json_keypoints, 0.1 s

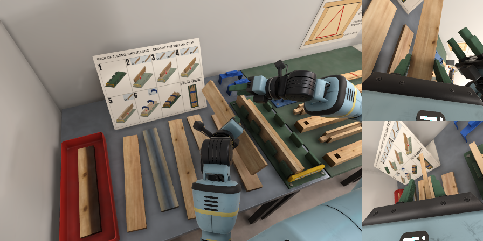R 547 17 203, 71 44 -56, 0 -79 -62, 41. L 456 78 137, 63 -61 -47, 0 -61 79, 57. Base. Camera 97 390 699, 60 -22 -77, -33 -94 1
{"right": {"points": [462.2, -35.3, 270.0, 547.2, 40.8, 222.0, 547.2, -6.9, 184.6]}, "left": {"points": [380.0, 151.9, 193.7, 456.0, 54.7, 167.7, 456.3, 102.0, 106.7]}, "base": [0.0, 0.0, 0.000]}

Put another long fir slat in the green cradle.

{"right": {"points": [464.5, -25.4, 255.8, 549.8, 48.8, 206.6, 549.6, 4.2, 171.6]}, "left": {"points": [379.6, 152.4, 194.0, 455.6, 58.1, 164.4, 456.0, 99.4, 111.0]}}
